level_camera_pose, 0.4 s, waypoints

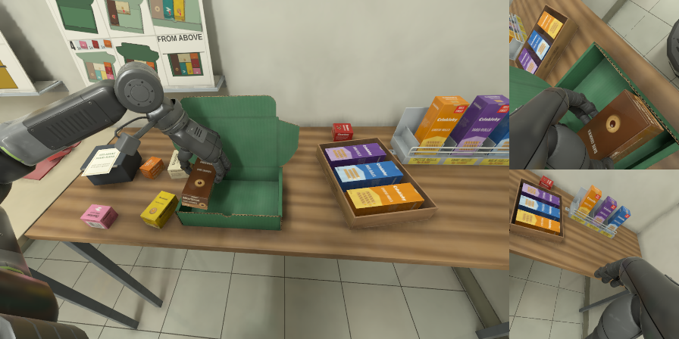R 339 180 -35, 0 100 0, 43 0 90, 96, tips 15 -12 123, 21 106 124, 4 106 125, -13 107 122, -28 104 102. L -146 353 360, -23 96 18, -96 -25 10, 53, tips 16 -14 124, 24 -82 125, 6 -81 126, -10 -43 56, -22 -42 51. Base. Head 26 36. Camera 471, -5 70 72, 100 7 0
R585545241500600500543500590096t500500500i500500500m500500500r500500500l500500500 L464588340477596518404475510053t500500500i500500500m500500500r500500500l500500500 B500500500 E500500

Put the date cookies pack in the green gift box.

L463593341478596519404476510038t501485498i500507499m500508499
